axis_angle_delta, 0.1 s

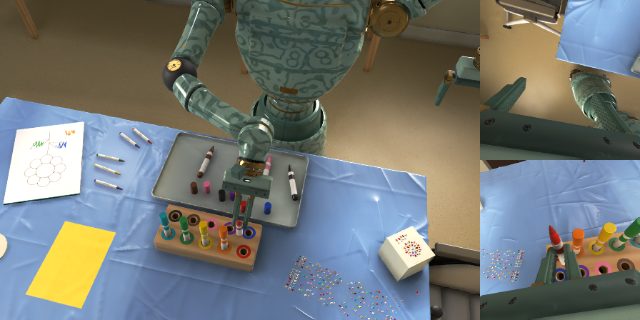R 719 -33 145, 73 -1 -69, 1 -100 3, 14. L 363 440 304, 0 0 -100, 0 -100 0, 110. Base. Camera 1195 73 1046, -58 -13 -80, -23 97 1

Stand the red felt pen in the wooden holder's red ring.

right position: 1.7 1.4 -0.9; rotation: 0.11 -0.99 -0.12 8.6; gripper: 0.0
left position: 0.0 0.0 0.0
base: 0.0 0.0 0.0
